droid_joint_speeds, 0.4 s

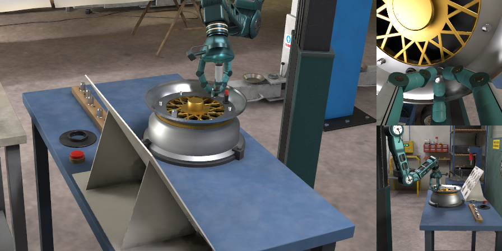R joints -64 8 116 22 -90 152, 205 354 130, -1 -1 -100, 15 -99 1, 10, tips 0 -13 152, 12 7 152, -11 6 152. Torso joints 824. Base. Camera 265 2001 813, 1 -90 -44, -100 -3 4

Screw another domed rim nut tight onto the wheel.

[-0.02, 0.04, 0.07, -0.07, -0.09, 0.14, 0.92, 0.000, -0.030, 0.013, 0.033, 0.020, 0.018, -0.037, 0.020, 0.020, 0.000, 0.000, 0.000, 0.000]
